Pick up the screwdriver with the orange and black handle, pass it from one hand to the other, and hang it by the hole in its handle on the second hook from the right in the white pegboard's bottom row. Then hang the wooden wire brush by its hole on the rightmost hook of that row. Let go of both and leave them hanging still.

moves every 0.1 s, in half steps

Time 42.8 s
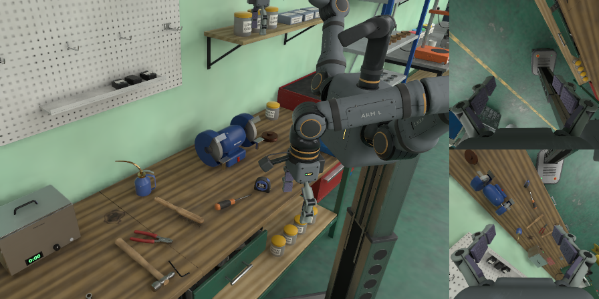C531 R536582606500600500520500402106e608561615 L548642419500600500480500598106e627565416

R503498500 L503498500
R491514502
R476536506499498499497
R455568510496494498500
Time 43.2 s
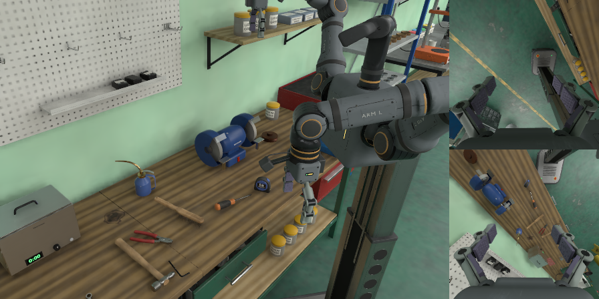C531 R533586606501600500521500402103e607562616 L549642419500600500480500598106e627565416

R440592513495492497500
R433608511493492498500
R434616510493492498496
R442618503493490501500
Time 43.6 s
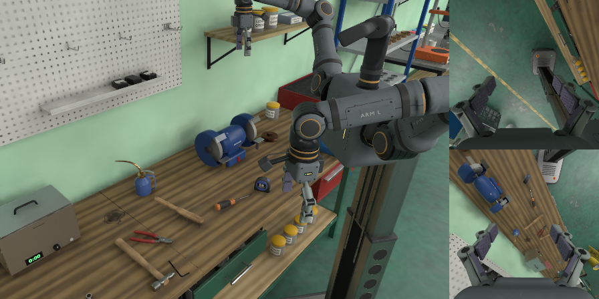C531 R521605608503600495526495403099e598568624 L548642419500600500480500598106e627565416

R449620500493490501500
R456622496492488499500
R461624492490488501495
R467626489489488502500
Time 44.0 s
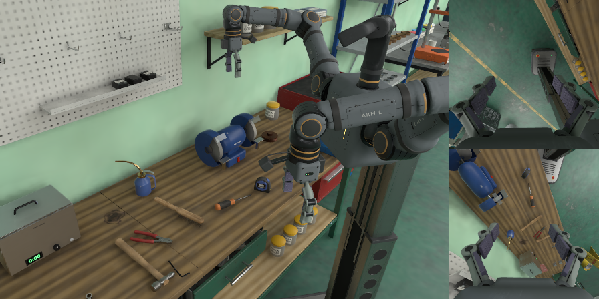C531 R513627607504599490533489406094e589580632 L548642419500600500480500598106e628565416

R470628487487488503496
R475628484487488503500
R478630482487488503496
R483628478486488505500
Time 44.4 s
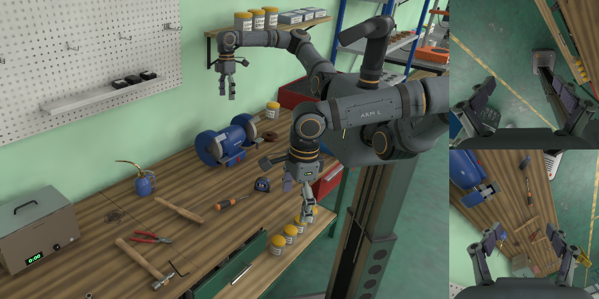C531 R507651605504598482540482410087e583599640 L548642419500600500480500598106e627565416

R484626479487488506500e473660521
R484624476487490506495
R484624479488490508500
R484628482490492506494
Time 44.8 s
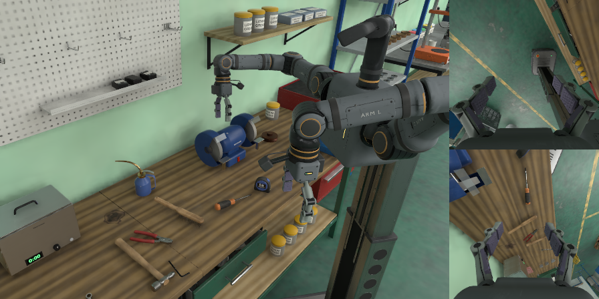C531 R504674601502596473546475415080e580623643 L548642419500600500480500598106e628565416

R483628483494492505500
R481630482497496503494
R480630480500498500500
R483630478503498495494
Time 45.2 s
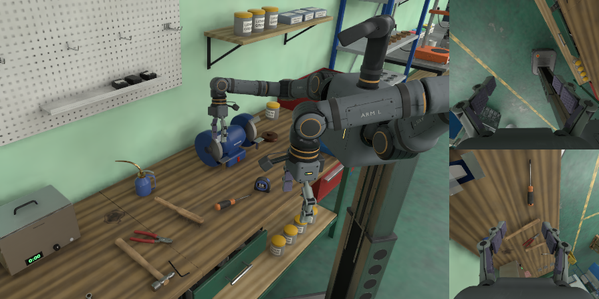C531 R500698598502596470549473417070e578652635 L548642419500600500480500598106e627565416

R486628472508498491500
R494626466511498485494
R498624456514496482500
R506620447516494478494
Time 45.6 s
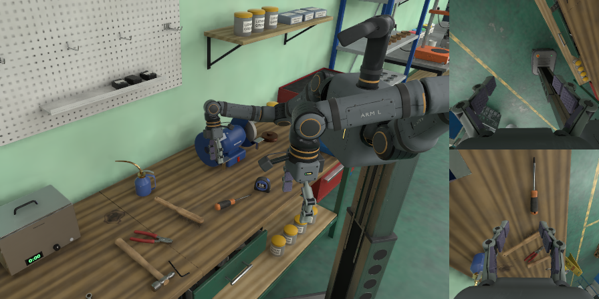C531 R498721591512596476548473417059e573674616 L548642419500600500480500598106e628565416

R511616437517492477500
R517610432520490477495
R522606425524486479500
R524594425525482483497
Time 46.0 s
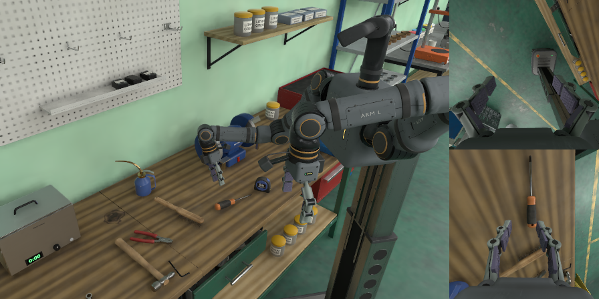C531 R500739581525596486549475417050e567684594 L548642419500600500480500598106e628565416

R524576431523480487500
R520552450519484491500
R512524474
hold
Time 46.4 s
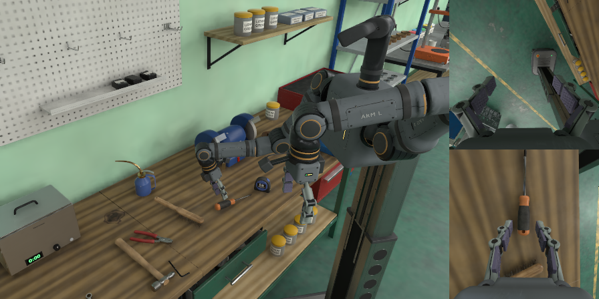C531 R503750570533594501556481419047e565686579 L548642419500600500480500598106e628565416

hold
hold
R503500503
hold
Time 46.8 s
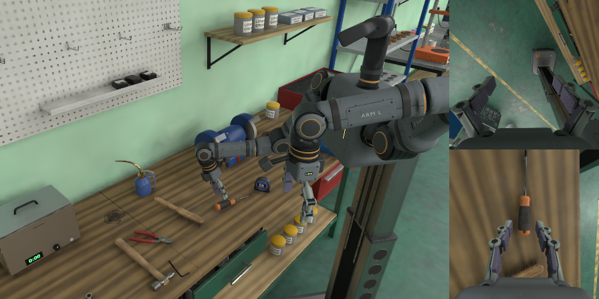C531 R503750571532595501556481419047e565686579 L548642419500600500480500598106e628565416

hold
R504498502
hold
hold
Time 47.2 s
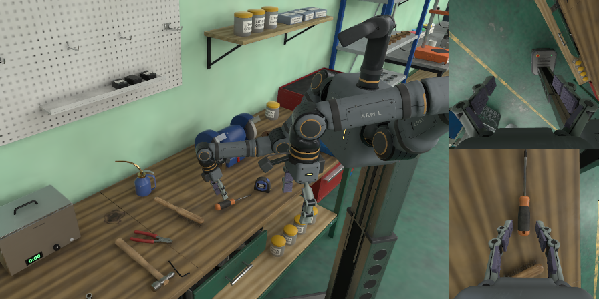C531 R503750571532595501556481419047e566686579 L548642419500600500480500598106e628565416

hold
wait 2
R506516500
R510534499
R517552498
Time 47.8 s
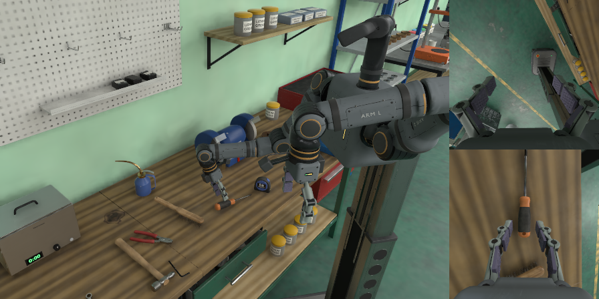C531 R504753571533595501556481419047e566687579 L548642419500600500480500598106e628565416

R520556498
R520548501
R514536501
R508518501
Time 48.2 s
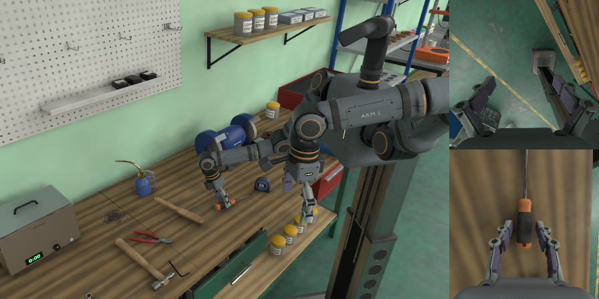C531 R507762570533594501556481419047e567687578 L548642419500600500480500598106e628565416

hold
hold
R504500502499500499460
R504500502499500499460
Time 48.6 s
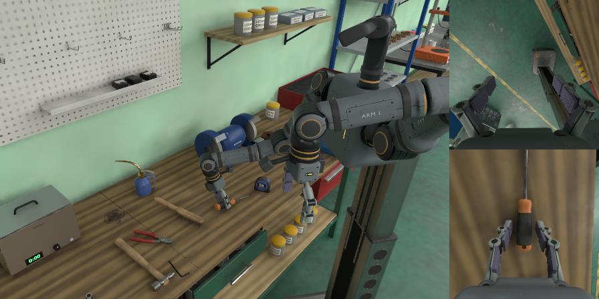C531 R507763570532595501556482419047e567687577 L548642419500600500480500598106e628565416

R504500502499500499460
R503500500500500500460
hold
hold
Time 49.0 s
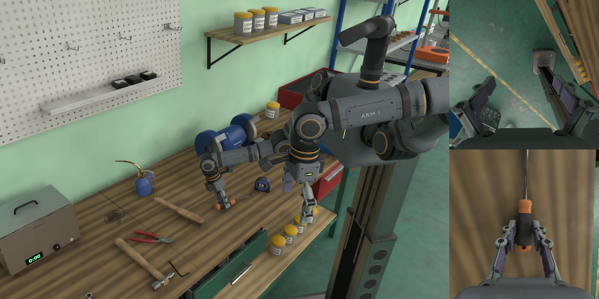C531 R507763570532595501556482419031e567687577 L548642419500600500480500598106e628565416

hold
hold
R497480500 L496514496504504504500
R490460495500504500500 L489534488509510508493
R483436478500512500500 L479564479518518514500
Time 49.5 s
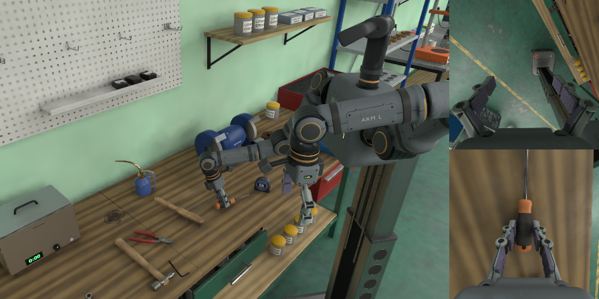C531 R507761570532595500556481419031e567687578 L547644418498600502482497598106e628568413

R482430455501522499500 L471586473523522520488
R480440432503534497500 L469604474525526526500
R481460421504542496500 L470612478527526527487
R481474418503546497500 L471616491525528528500
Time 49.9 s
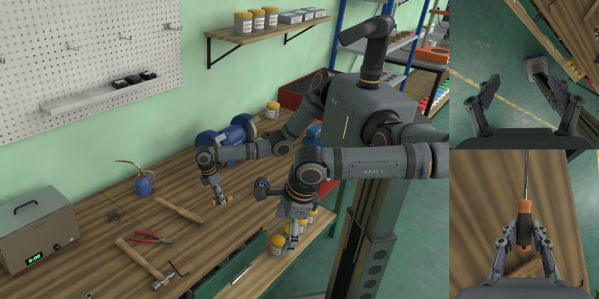C531 R503751562533594497543482411031e564686573 L542659414488598517496483598093e630595395

R479480425503546500500e483488475 L470618505522526528493e511716464
R477482432501546501500 L468616518519526531500e509684486
R478484436501546501500e483488472 L467614526518526532492e504692510
R477482440500546503500 L463612533514528533500
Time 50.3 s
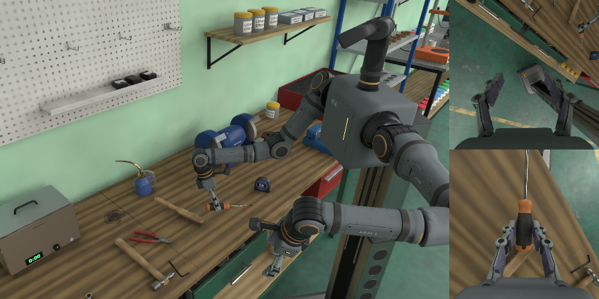C531 R499748547530595489512484402031e562685567 L535683415474590536519469593078e631630391

R477482443500546503500 L454610541514528533492
R476486446500546503500 L446608551509528532500
R476488449500546503500 L438602560507526532492
R475490453497546503500 L433594570504526531500
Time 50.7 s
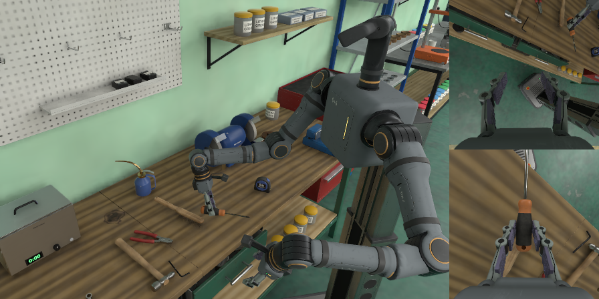C531 R494745536524595481484485402031e560683563 L525702422464580548542467585065e626665404

R477492456497546503500 L429588574501526528493
R480492456497546503500 L427580578500528527500
R480494456499546501500 L424576580497526527494
R481498458499546501500 L424572583496526525500
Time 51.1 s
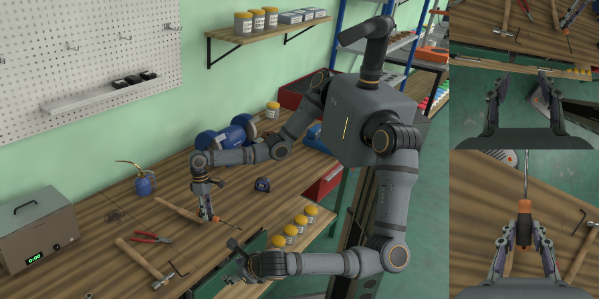C531 R490744529517595475460483410031e560683560 L514716434461574555558474577056e614683424

R484500458499548501500 L425570585493526522495
R487504458497548503500 L428566588492526521500
R490506458496546501500 L432566592489526521496
R494512454496546501500 L436566597486526518500
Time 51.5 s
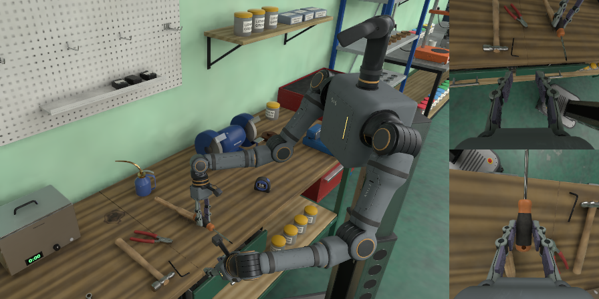C531 R487745520507595469433482428031e562683557 L499731451460570560575486565043e600688440

R496520453497544500500 L442564594483526517500
R498544456497536500500 L455554579485524513500
R499562463500524500500 L471540561488518511500
R503566473500514500500 L487520533493510507500
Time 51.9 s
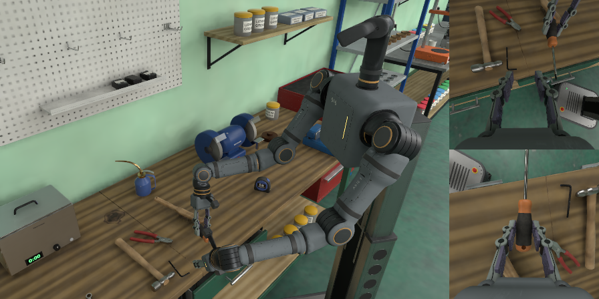C531 R486751513501595467419481444031e563683553 L490741465463571560584497555043e589686452

R504552483 L496506514496504504497
R505530493
L503496500500500500500
hold
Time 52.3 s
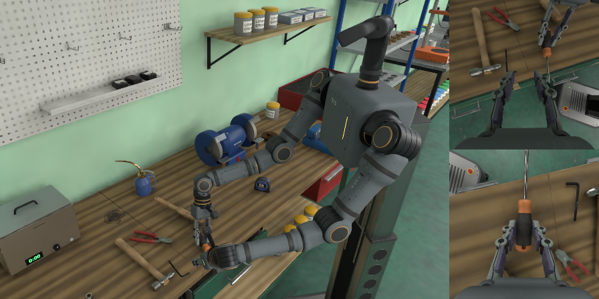C531 R486760509499595468417481448031e561681552 L489743468463572559585500552040e588686453

hold
R503498503
hold
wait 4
R504494502 L504496502
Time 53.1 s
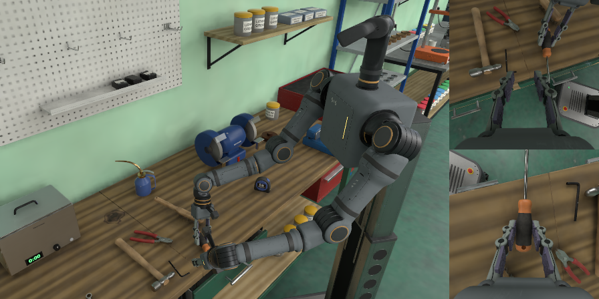C531 R486760510499595468417481448031e561681552 L489743468464572560585500552040e588686453

hold
hold
hold
R501506501
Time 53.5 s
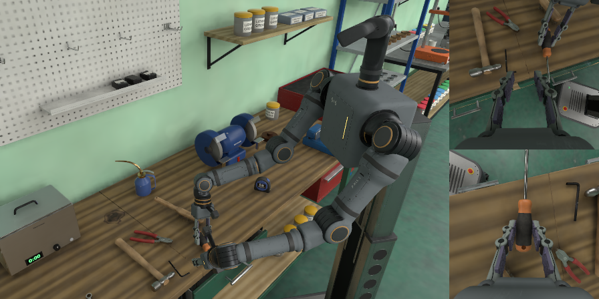C531 R486760510499595468417481448031e561681552 L489742468464572560585500552040e588686453

R500514503
R500518503
R500516503499500501516
hold
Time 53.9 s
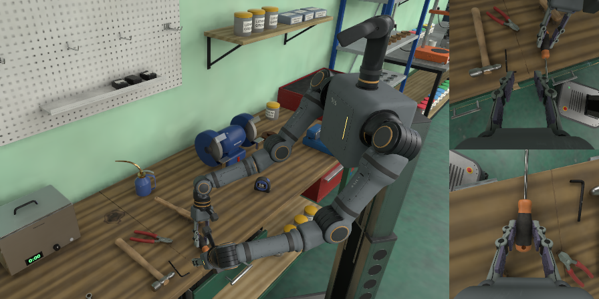C531 R485763510499595467417481448031e559680552 L489743468464572560585500552040e588686453

R504502502
hold
hold
hold
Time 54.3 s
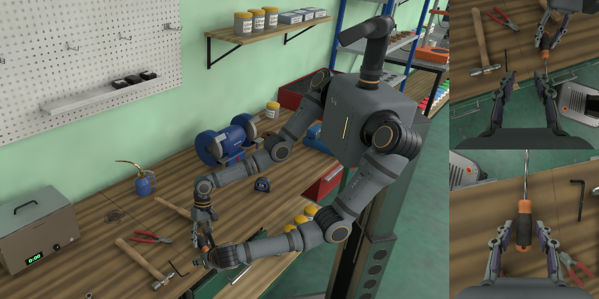C531 R485763510499594467417481448047e559680552 L489742468464572560585500552040e588686453

hold
hold
R502484506
R502466511
R499438520
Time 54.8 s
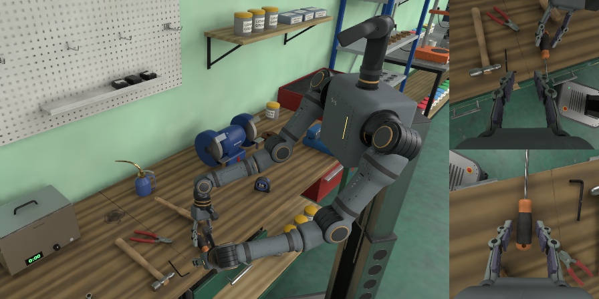C531 R485761511499594467417481448047e560681553 L489743468464572560585500552040e588686453

R497420527500496503500
R488410526499488511500
R477414523500478518500
R468424515500470527500
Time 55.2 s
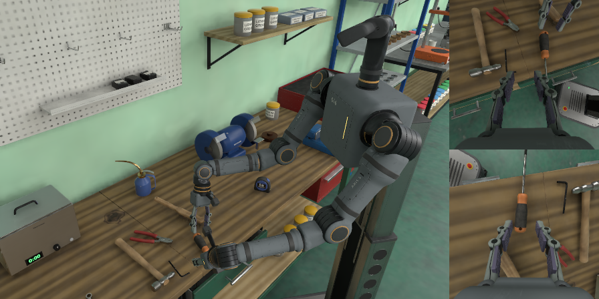C531 R483747515495594467422476443047e565684555 L489742468464572560585500552040e588686453

R461434510502466530500
R461442508502466533500
R461442505502466533500
R464444505502468533500
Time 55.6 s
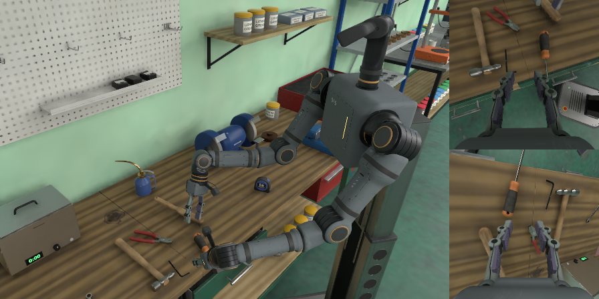C531 R476736516484593466441464428047e565685556 L489743468464572560585500552040e588686453

R467444505504468531500
R469444504504468531500
R470444502504466531500
R472442501505466533500
